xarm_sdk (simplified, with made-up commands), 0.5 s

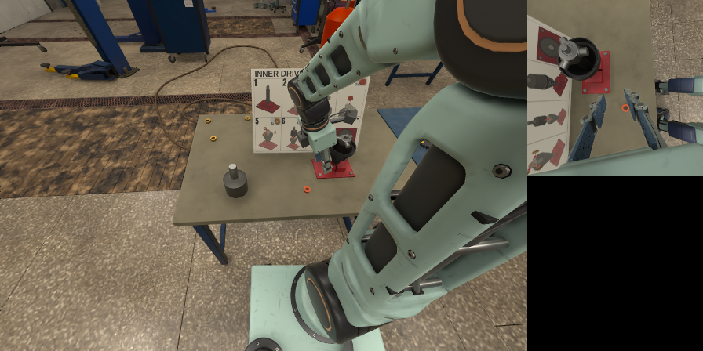R 398 -56 133, 10 -35 -93, -96 -28 0, 42. Base. Head 0 53. Camera -6 135 589, 61 0 -79, 0 -100 0
arm.set_servo_cartesian([397.8, -56.5, 132.9, -180.0, -21.6, -74.0])
arm.set_gripper_position(261)
base.move(0.0, 0.0, 0.0)
head.move(0.0, 52.6)

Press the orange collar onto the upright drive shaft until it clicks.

arm.set_servo_cartesian([371.1, -28.4, 76.5, -180.1, -21.0, -65.6])
